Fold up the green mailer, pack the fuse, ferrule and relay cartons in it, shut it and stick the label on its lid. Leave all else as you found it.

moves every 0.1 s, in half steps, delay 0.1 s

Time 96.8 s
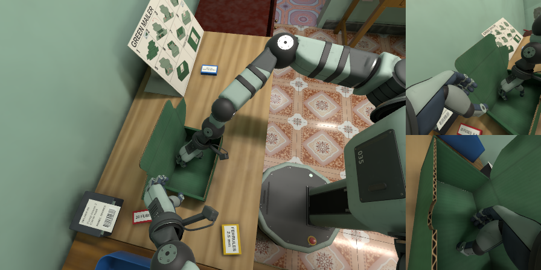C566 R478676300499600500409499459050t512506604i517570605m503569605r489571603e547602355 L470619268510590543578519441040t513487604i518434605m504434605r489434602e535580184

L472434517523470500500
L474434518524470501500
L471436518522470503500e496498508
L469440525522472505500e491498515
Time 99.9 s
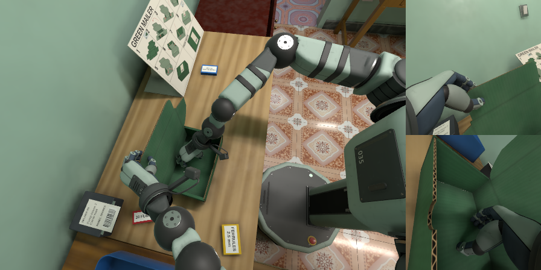C566 R478676300499600500409499459050t513506604i517570605m503569605r489571603e547602355 L456611285486572568587542473008t513472605i518450605m504453605r489453602e529586191

Lt499495500i500504500m500505500r500506500
Lt499495500i500505500m500505500
Lt500494500i500505500m500503500
L504500499500500503500t500498499i500503500m500501499
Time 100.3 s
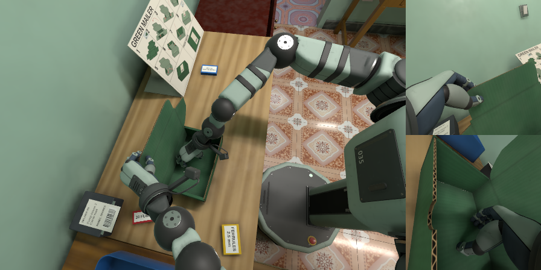C566 R478676300499600500409499459050t513506604i517570605m503569605r489571603e547602355 L456611285486572568587542473001t513469605i518453606m504457606r489458602e529586191

L522502495504502515500t501492497i500503498m500502498r500503500
L541504491508502527500t501486494i499507497m500504498
L548506487510500533500t502481493i499509496m500505498
L544506488513500536500t501483493
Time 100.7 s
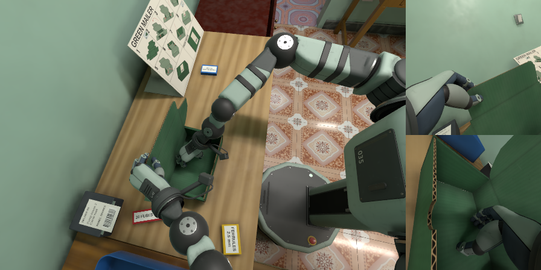C566 R478676300499600500409499459050t512506604i517570605m503569605r489571603e547602355 L464611282472564572576560476000t513466604i517453605m503457605r489460603e533590183

L534508491511500537500i500510496m501506497r501503498
L525510496511500537500e504554482
L520514497511500537500
L520520497512502534500
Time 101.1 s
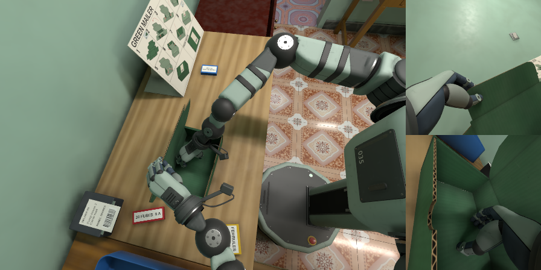C566 R478676300499600500409499459050t512506604i517570605m503569605r489571603e547602355 L468613281458550576560578481000t514466604i518453605m504458605r490461602e534600178

L519526498512502534500
L517532499511500537500
L507544502510500535500
L491556507509500534500t499486494i498513495r500501500
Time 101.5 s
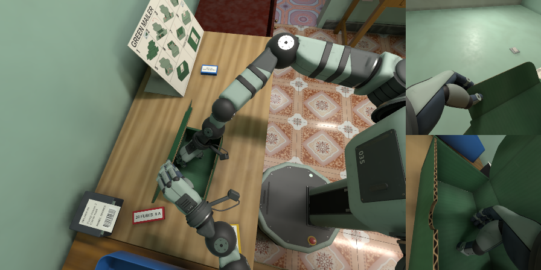C566 R478676300499600500409499459050t512507604i517570605m503570605r489571603e547602355 L472616279447527580534594490000t515463603i518452606m504456606r489459602e533610180

L472566512508500529500
L458570518505500522500t500487495i499511496r501504498
L449566520501500514500
L448554521502500509500t502484493i500505498m499509496r502511495
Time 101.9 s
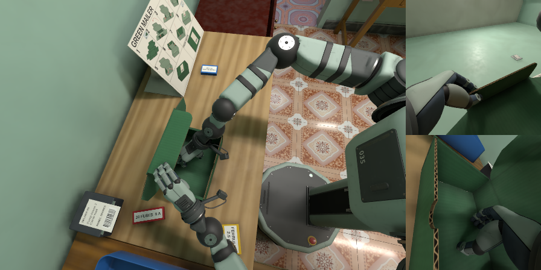C566 R478676300499600500409499459050t512507604i517570605m503570605r489571603e547602355 L463625282443513581516599495000t512466604i518456605m504452607r488450605e528622191

L446552522t503482492i500503499r502511496
L445554521
L446554519497502492500t503484494i500508497r503512495
L451550518
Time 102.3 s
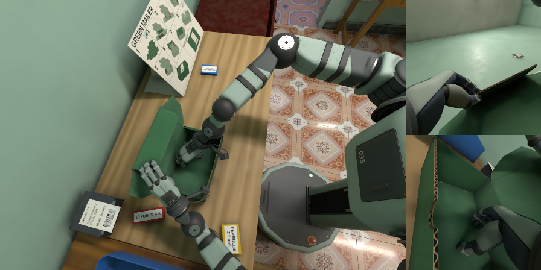C566 R478676300499600500409499459050t513507604i517570605m503570605r489571603e547602355 L453630285442510581513599496001t511465604i518454605m502449609r488447606e526630204

L470542514
hold
Lt504485493r502512495
hold
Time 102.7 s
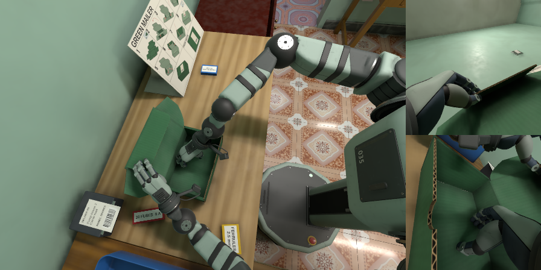C566 R478676300499600500409499459050t513506604i517569605m503569605r489571603e547602355 L449633287442511581514599496000t511465604i518454605m502449609r488447605e526632209

L504518502t503489495i499506497m502510495r501509497
L514512499t501496499i500502499m501504499r500503499
L525506496497502492500t500500501i500499500m499500500r500500501
L529502495497502490500t500501500m499500500r501500500
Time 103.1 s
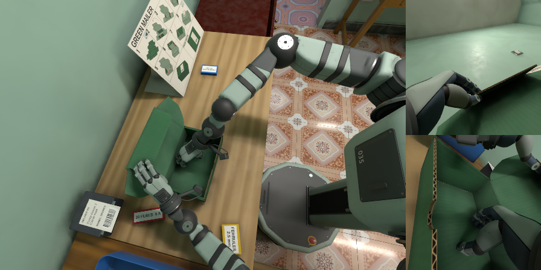C566 R478676300499600500409499459050t513506604i517569605m503569605r489571603e547602355 L452632286442512581515599496004t510466604i518453605m502447609r487444606e526630206

L528498496i500499500m500501499e506484459
L528494496t501500500m500502499r501503499
L528494496498502494500t500503500i500498500m500500499r501501499
L528492496498502494500t501507500i500494500m501497498r501499497
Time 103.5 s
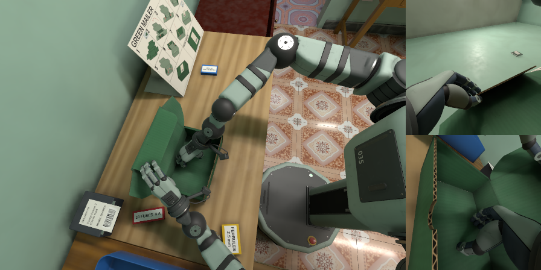C566 R478676300499600500409499459050t513506604i517569605m503569605r489571603e547602355 L458630284443514581518598495007t511468604i518451605m501444609r488441606e527627198

L528490496497502492500t501511500i500491500m501494497r501497497
L528488496495502491500t502512500i500488500m501492496r502497495
L529484495496502488500t501512500i499486499m502492495r502494496
L531480494496502485500t501511500i499484499m501492497r502493496
